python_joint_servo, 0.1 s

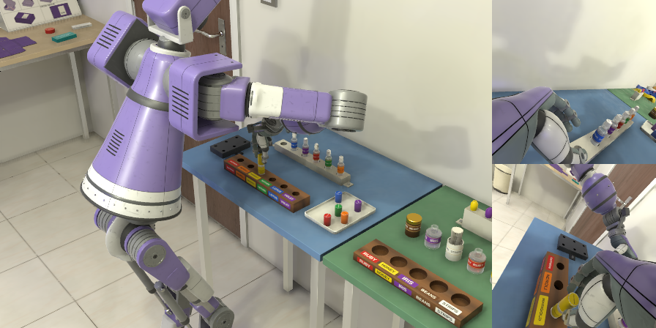R joints 103 48 -116 133 43 -38 34, 321 -34 909, 0 0 -100, 35 94 0, 26, tips 14 27 124, 23 68 125, 6 67 125, -10 42 61. L joints 63 42 -62 70 131 -44 -19, 514 94 885, -33 -78 -53, -92 39 0, 34, tips 15 -22 124, 24 -71 125, 6 -72 125, -10 -40 66. Torso joints 479. Base. Camera -742 -1316 1868, 53 68 -51, 78 -63 -3
right.servo_j([1.803, 0.834, -2.030, 2.320, 0.757, -0.658, 0.594])
right.gripper.move(0.026)
right.move_thumb(0.014, 0.027, 0.124)
right.move_index(0.023, 0.068, 0.125)
right.move_middle(0.006, 0.067, 0.125)
right.move_ring(-0.010, 0.042, 0.061)
left.servo_j([1.092, 0.733, -1.081, 1.230, 2.287, -0.770, -0.335])
left.gripper.move(0.034)
left.move_thumb(0.015, -0.022, 0.124)
left.move_index(0.024, -0.071, 0.125)
left.move_middle(0.006, -0.072, 0.125)
left.move_ring(-0.010, -0.040, 0.066)
torso.move(0.479)
base.move(0.000, 0.000, 0.000)

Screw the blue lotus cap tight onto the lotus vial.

right.servo_j([1.804, 0.833, -2.029, 2.321, 0.758, -0.660, 0.596])
right.move_ring(-0.010, 0.041, 0.065)
left.gripper.move(0.035)
left.move_index(0.024, -0.072, 0.125)
